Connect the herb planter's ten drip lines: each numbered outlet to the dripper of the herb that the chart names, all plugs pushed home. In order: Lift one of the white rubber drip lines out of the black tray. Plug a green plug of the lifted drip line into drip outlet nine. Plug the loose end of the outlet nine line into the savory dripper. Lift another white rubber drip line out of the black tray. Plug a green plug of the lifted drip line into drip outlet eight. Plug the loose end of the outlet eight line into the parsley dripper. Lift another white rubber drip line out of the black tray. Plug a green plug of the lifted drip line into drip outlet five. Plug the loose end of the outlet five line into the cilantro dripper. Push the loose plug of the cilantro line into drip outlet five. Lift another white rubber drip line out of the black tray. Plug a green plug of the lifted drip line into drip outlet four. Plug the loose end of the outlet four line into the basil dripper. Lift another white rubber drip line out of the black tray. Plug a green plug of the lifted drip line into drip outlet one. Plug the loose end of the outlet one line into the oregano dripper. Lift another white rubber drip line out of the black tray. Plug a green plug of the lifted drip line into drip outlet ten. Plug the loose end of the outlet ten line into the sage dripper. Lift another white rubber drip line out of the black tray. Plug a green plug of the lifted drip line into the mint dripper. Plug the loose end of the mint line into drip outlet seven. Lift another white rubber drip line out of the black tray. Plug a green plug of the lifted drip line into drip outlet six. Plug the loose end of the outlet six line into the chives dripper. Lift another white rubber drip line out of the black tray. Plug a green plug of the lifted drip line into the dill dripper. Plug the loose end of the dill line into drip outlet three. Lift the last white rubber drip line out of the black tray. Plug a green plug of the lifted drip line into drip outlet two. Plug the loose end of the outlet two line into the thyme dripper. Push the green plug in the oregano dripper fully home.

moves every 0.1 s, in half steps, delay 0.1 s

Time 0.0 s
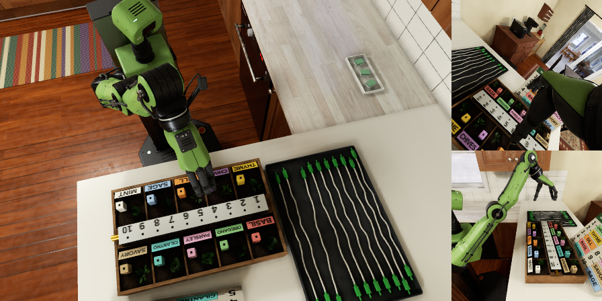C565 R483660314500600500542500409096t515488623i521606624m504606625r487607622e435664370

hold
Rm500498500
Ri498500500m500481499r500489501
Ri496500500m500456485r500458494
Ri495500500m502444462r502436467
Rm502457456r503447447
Ri498500500m502481467r502476456
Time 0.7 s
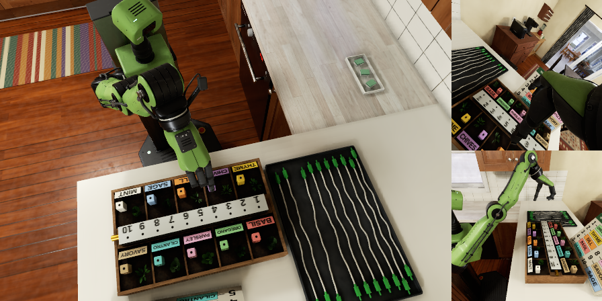C565 R483660314500600500542500409073t515488623i516605624m505548592r489543593e435664370

Rr501496477
Rm500499493r500499493
Rm500500496r500500495
R500498500
R500492500e500494500
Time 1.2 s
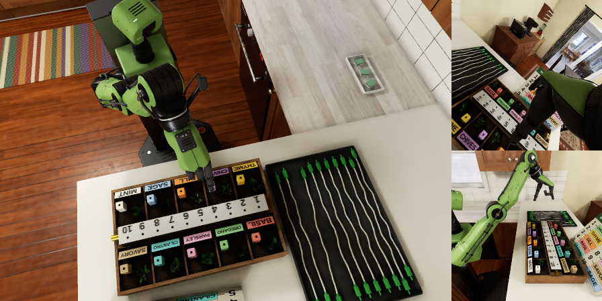C565 R483660314500600500542500409072t515488623i516605624m506544575r490540567e434664370

R500484500e500486500
R500478500e500478500
R500472500e500470500
R500464500e500464500
R500456500e500456502
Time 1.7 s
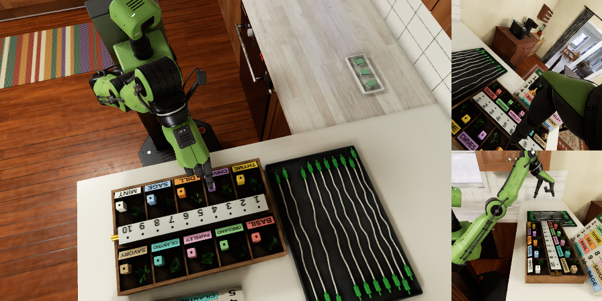C565 R483653314500600500542500409072t515488623i516605624m506544575r490540566e434657370

R502450500e498450504
R502446500e496444508
R502442500e496444510
R500446500e498448506
R502452498e500454500
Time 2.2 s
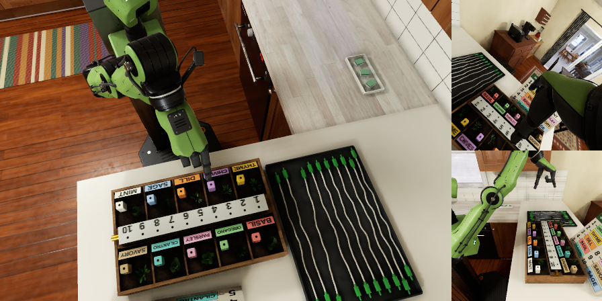C565 R483639315500600499541499409072t515488623i516605624m506544575r490540566e434643371

R502452498e500454500
R502452498e500454500
R502452500e500454500
R502450500e500452502
R502450498e498452502
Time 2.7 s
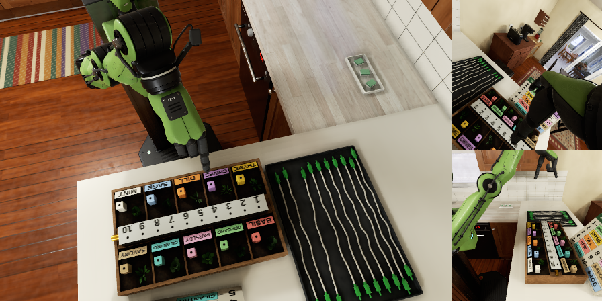C565 R483627315500600499541499409072t515488623i516605624m506544575r490540566e434631371

R502452498e500456500
R502454498e500456500
R502452498e500454500
R502450500e498452502
R500448500e498452502
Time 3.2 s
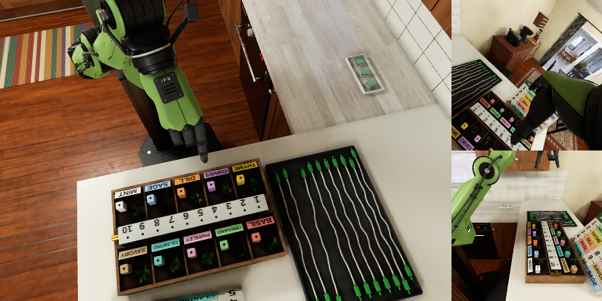C565 R483615314500600499541499409072t515488623i516605624m506544575r490540566e434618371

R500450500e498452502
R502450498e498454502
R502450498e500454502
R502450498e500454500
R502452500e500454500
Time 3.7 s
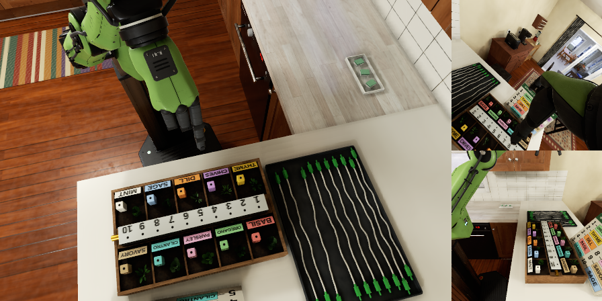C565 R483602315500600499541499409072t515488623i516605624m506544575r490540566e434606371

R502454500e500456500
R502450498e500454502
R502452498e500454500
R500452498e500454500
R502452500e500454500
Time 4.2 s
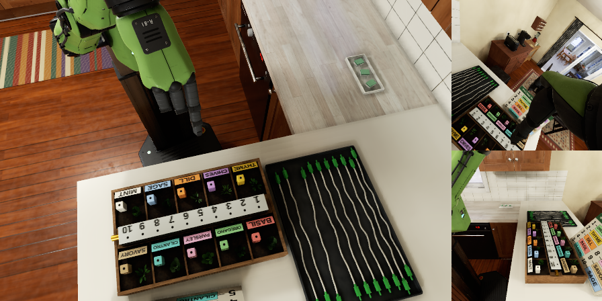C565 R483590315500600499542499409072t515488623i516605624m506544575r490540566e434593371

R502450500e500454502
R502452500e500454500
R502450498e498452502
R500450498e498454502
R500454498e500456498
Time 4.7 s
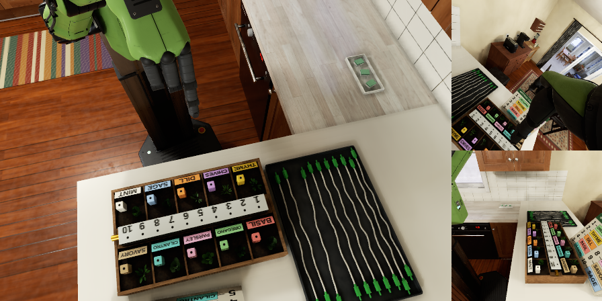C565 R483577315500600499541499409072t515488623i516605624m506544575r490540566e434581371

R502462500e504464492
R502470500e506472492
R502478500e502480496
R500484500e500486498
hold
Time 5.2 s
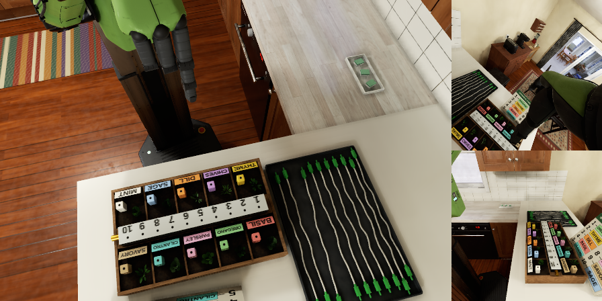C565 R484570314500600500542500409072t515488623i516605624m506544575r490540566e435574370

hold
hold
hold
R505520476498496498500t500505501i499495501
R511544452498490494500t500512501i499489501
R511564438496490492500i500489501
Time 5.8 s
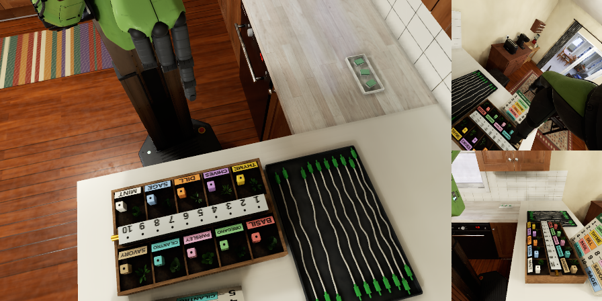C565 R484572312501600499544499410068t515490624i515602625m506544575r490540566e436580365

R507570436494490492500t500513500i500487500
R501572444492490492500t500513500i500487500
R497572458490492490500t500514500i500487500
R491572466490494490500t500514500i500487500
R487574470490496490500t500512500i500488500
